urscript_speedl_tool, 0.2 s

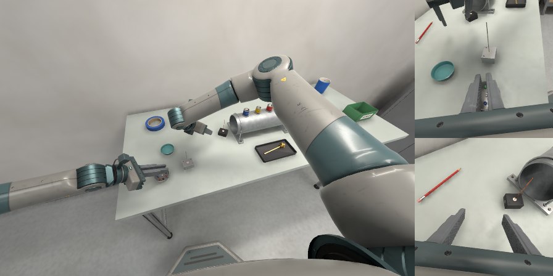R -23 563 570, 33 77 55, 86 0 -51, 84. L -192 578 337, 62 62 48, 61 0 -79, 11. Camera 1447, 0 74 67, 100 0 0

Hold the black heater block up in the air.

speedl(in_tool([0.015, 0.047, 0.006, 0.06, 0.01, -0.08]), a=5) # right
rq_move(88) # right
speedl(in_tool([0.000, 0.000, 0.000, 0.00, 0.00, 0.00]), a=5) # left
rq_move(232) # left
